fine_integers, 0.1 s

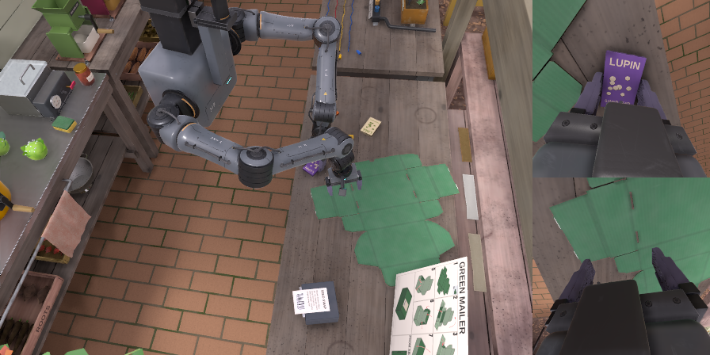R 588 -83 128, 12 7 -99, 87 48 14, 94. L 427 53 16, -6 -16 -98, -94 35 0, 58. Base. Camera 717 -830 1408, -28 46 -85, 92 39 -9
58769,-8253,12784,15645,26386,1810,9400,42667,5321,1601,17075,-24591,1506,5799,0,0,0

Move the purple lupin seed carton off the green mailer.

58768,-8252,12778,15645,26385,1809,9400,42671,5337,1598,17077,-24591,1489,5650,-17,1,0
